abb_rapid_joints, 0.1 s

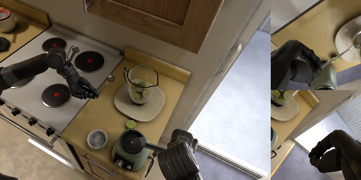R joints 133 70 -99 122 -94 88 -135, 400 -300 268, 0 -12 -99, 100 7 0, 0, tips 15 42 124, 23 50 126, 6 50 125, -10 42 60, -21 40 55. L joints 84 43 -67 92 107 -81 147, 506 89 182, 10 -94 -32, 10 -31 94, 0, tips 15 -40 124, 23 -52 125, 6 -51 125, -10 -43 56, -22 -42 51. Torso joints 309. Camera 130 -246 883, 55 23 -80, 46 -88 7
T_ROB_R: MoveAbsJ [133.0,69.8,-98.8,122.1,-93.5,87.7,-134.9], vmax, fine, tool0;
T_ROB_R: g_MoveTo 0.0;
T_ROB_R: Set_thumb [15.5,41.5,123.8];
T_ROB_R: Set_index [23.4,50.5,125.5];
T_ROB_R: Set_middle [6.3,49.8,124.7];
T_ROB_R: Set_ring [-10.0,41.8,60.3];
T_ROB_R: Set_little [-21.2,40.3,54.7];
T_ROB_L: MoveAbsJ [84.4,43.3,-67.4,91.7,107.2,-81.3,146.5], vmax, fine, tool0;
T_ROB_L: g_MoveTo 0.0;
T_ROB_L: Set_thumb [14.9,-39.8,124.1];
T_ROB_L: Set_index [22.6,-52.5,124.6];
T_ROB_L: Set_middle [6.5,-51.2,125.4];
T_ROB_L: Set_ring [-10.0,-43.4,55.7];
T_ROB_L: Set_little [-22.0,-41.9,50.6];
Set_torso [309.4];

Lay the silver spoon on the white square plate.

T_ROB_R: Set_thumb [16.4,45.3,122.6];
T_ROB_R: Set_index [23.3,48.7,125.2];
T_ROB_R: Set_middle [6.1,48.0,123.8];
T_ROB_R: Set_ring [-10.1,41.8,60.2];
T_ROB_R: Set_little [-21.6,40.1,54.1];
T_ROB_L: MoveAbsJ [85.9,39.3,-73.7,90.7,98.9,-81.2,147.5], vmax, fine, tool0;
T_ROB_L: Set_thumb [14.8,-55.3,117.9];
T_ROB_L: Set_index [21.6,-43.5,120.9];
T_ROB_L: Set_middle [6.0,-46.8,123.3];
T_ROB_L: Set_ring [-10.1,-43.6,55.6];
T_ROB_L: Set_little [-21.6,-41.9,50.5];
